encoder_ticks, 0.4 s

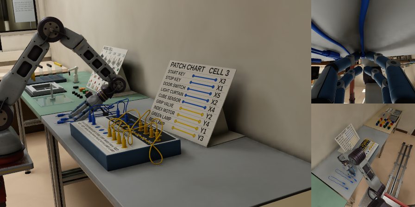R joints 8 32 109 5 95 95, 637 -20 28, -81 20 -55, -25 -97 2, 10, tips 18 -13 147, 18 13 147, -18 9 147, -18 -9 147. Torso joints 195. Base. Camera 219 -1824 510, 41 88 -23, 90 -43 -6
2134,2410,3291,2106,3129,3129,10,18,-13,147,18,13,147,-18,9,147,-18,-9,147,195,0,0,2048

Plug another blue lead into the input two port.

2134,2411,3292,2107,3128,3128,0,18,-6,144,18,2,143,-18,-1,143,-18,1,143,195,0,0,2048
